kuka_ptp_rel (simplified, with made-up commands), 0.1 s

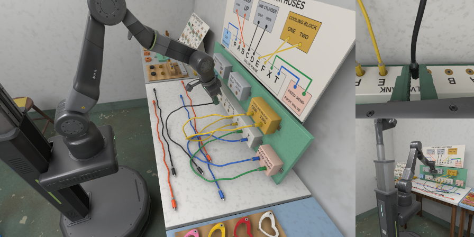R joints -3 38 80 -2 39 5, 673 -43 917, 40 -1 -92, 2 100 0, 12. Torso joints 380. Base. Camera 278 -635 1439, 24 70 -68, 94 -33 0

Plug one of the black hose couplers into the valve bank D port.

PTP_REL {A1 0.48, A2 1.72, A3 -0.02, A4 -1.20, A5 -1.95, A6 2.34}
GRIP(0.1)
